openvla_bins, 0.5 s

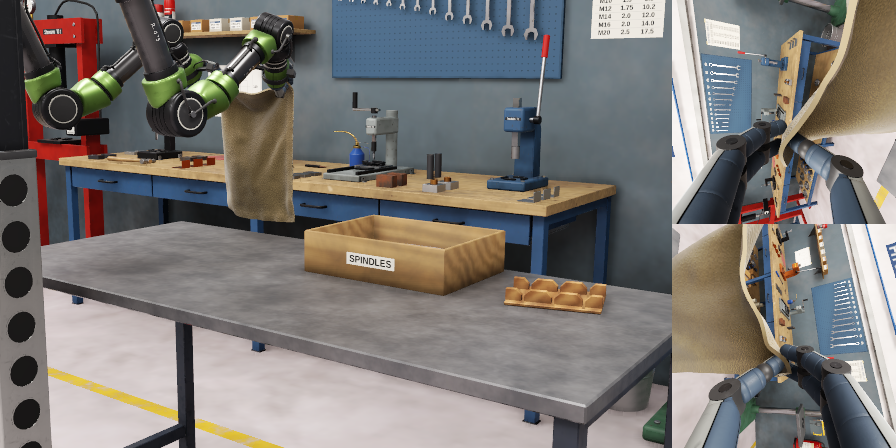R -134 -372 2222, 12 8 99, 17 -98 6, 0, tips 0 -7 145, 12 4 147, -12 5 148. L -328 -397 2361, 56 14 81, -16 98 -5, 0, tips 0 10 145, 12 -6 148, -12 -5 148. Base. Camera 458, 0 -99 -17

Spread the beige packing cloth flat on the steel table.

128 128 128 128 128 128 1 128 128 128 128 128 128 128 128 128 128 128 128 128 128 128 0 128 128 128 128 128 128 128 128 128 128 128 128
